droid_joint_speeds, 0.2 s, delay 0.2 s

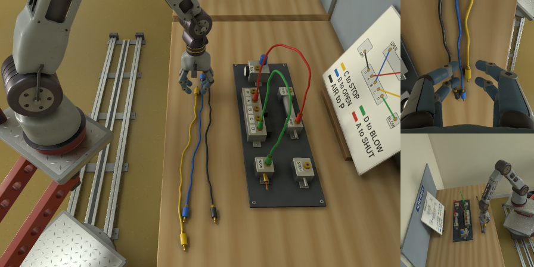R joints 27 29 122 -1 29 -149, 681 -213 55, 0 -1 -100, -54 84 -1, 30, tips 19 -23 147, 18 23 147, -18 23 147, -18 -23 147. Torso joints 432. Base. Camera 18 -694 828, 51 36 -78, 58 -82 0

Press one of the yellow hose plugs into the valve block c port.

[0.00, 0.05, 0.11, 0.00, -0.16, 0.01, 0.81, 0.000, 0.019, -0.007, 0.000, -0.028, -0.007, 0.000, -0.023, -0.009, 0.000, 0.029, -0.007, 0.000, 0.000, 0.000, 0.00]
